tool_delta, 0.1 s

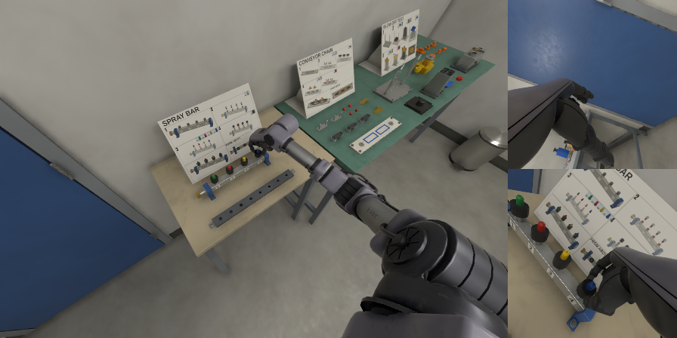R 21 715 576, 1 100 -1, -82 2 58, 12, tips 12 28 124, 22 66 125, 5 44 68, -11 40 60, -27 38 54. L -500 726 -164, -66 73 -18, 66 45 -61, 96, tips 15 12 123, 26 -105 124, 5 -106 125, -16 -106 122, -40 -102 103. Base. Head -53 56. Camera 1655, 0 83 56, 100 0 0

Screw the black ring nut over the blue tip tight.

R501500500498500552488t506513497i499487496m500500498r500501498l500501499 L499500500500500500500 B500500500
